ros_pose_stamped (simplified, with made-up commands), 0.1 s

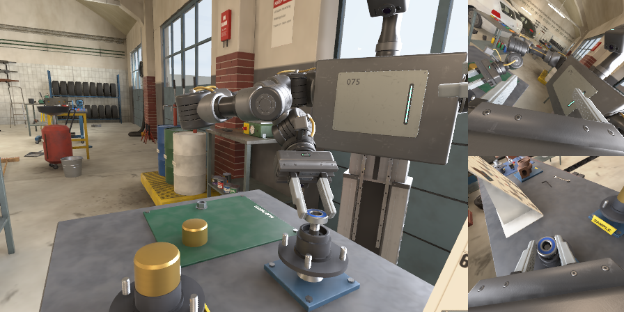R 526 -7 128, 62 53 -57, 65 -76 0, 39. L 350 159 357, -29 -95 -7, -89 24 38, 110. Base. Camera 963 131 314, -79 -57 -21, -59 81 3
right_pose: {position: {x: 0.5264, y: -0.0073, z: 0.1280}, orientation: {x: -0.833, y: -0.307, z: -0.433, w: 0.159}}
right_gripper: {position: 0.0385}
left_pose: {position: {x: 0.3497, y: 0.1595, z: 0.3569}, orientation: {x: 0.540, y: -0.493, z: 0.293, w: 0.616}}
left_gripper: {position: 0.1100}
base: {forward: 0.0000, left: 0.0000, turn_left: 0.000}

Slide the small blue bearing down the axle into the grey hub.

right_pose: {position: {x: 0.5261, y: -0.0076, z: 0.1247}, orientation: {x: -0.832, y: -0.306, z: -0.433, w: 0.160}}
right_gripper: {position: 0.0272}
left_pose: {position: {x: 0.3495, y: 0.1596, z: 0.3569}, orientation: {x: 0.540, y: -0.493, z: 0.293, w: 0.616}}
base: {forward: 0.0002, left: 0.0000, turn_left: 0.000}
